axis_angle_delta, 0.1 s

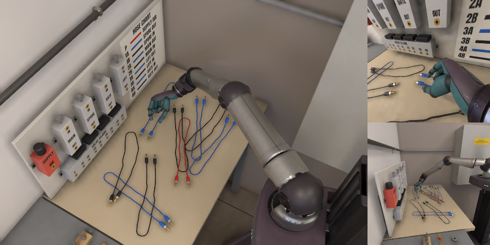R 602 -346 65, 6 71 -70, 100 -10 -1, 11, tips 15 28 124, 15 65 125, 6 43 75, -10 40 66, -21 39 60. Base. Camera 245 507 1280, 16 -57 -80, -96 -27 0

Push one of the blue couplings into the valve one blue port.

position: 0.4 0.5 -0.9; rotation: -0.49 -0.55 -0.67 0.4; gripper: 1.1; thumb: 0.0 0.0 0.0; index: 0.0 0.1 0.0; middle: 0.0 0.0 0.0; ring: 0.0 0.0 0.1; little: 0.0 0.0 0.0
base: 0.0 0.0 0.0
